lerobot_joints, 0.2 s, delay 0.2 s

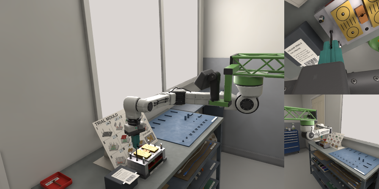R joints -11 91 -82 83 90 -98 118, 762 441 169, 0 -1 -100, -39 -92 1, 4. Torso joints 396. Base. Camera 116 1240 717, 57 -78 -26, -81 -58 -6
{"j1.pos": -11.4, "j2.pos": 91.1, "j3.pos": -82.4, "j4.pos": 83.2, "j5.pos": 90.1, "j6.pos": -98.3, "j7.pos": 117.9, "grip.pos": 4, "t1.pos": 395.9, "forward.pos": 0.0, "left.pos": 0.0, "turn_left.pos": 0.0}

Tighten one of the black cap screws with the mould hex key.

{"j1.pos": -11.3, "j2.pos": 92.1, "j3.pos": -82.4, "j4.pos": 82.8, "j5.pos": 91.4, "j6.pos": -98.2, "j7.pos": 160.7, "grip.pos": 0, "t1.pos": 387.3, "forward.pos": 0.0, "left.pos": 0.0, "turn_left.pos": 0.0}
